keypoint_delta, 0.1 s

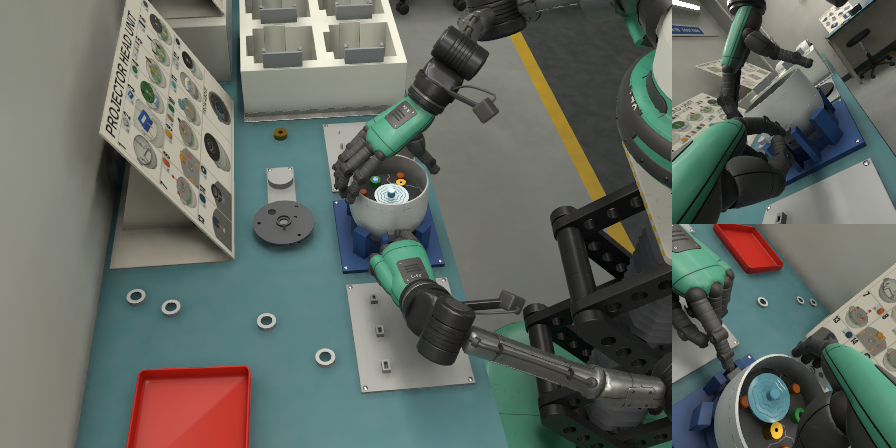R 88 763 849, 0 100 0, -90 0 -43, 96, tips 15 -28 114, 21 121 114, 4 122 115, -12 123 111, -29 119 91. L 96 827 720, -14 87 48, 22 50 -84, 0, tips 33 -78 94, 29 -110 121, 5 -40 64, -10 -37 59, -22 -37 54. Base. Camera 1672, 0 71 71, 100 0 0

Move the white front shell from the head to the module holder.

R500500500t500502501i500498501m500498501r500498502l501499502 L500500500t500500500i500500500m500500501r500500500l500500500
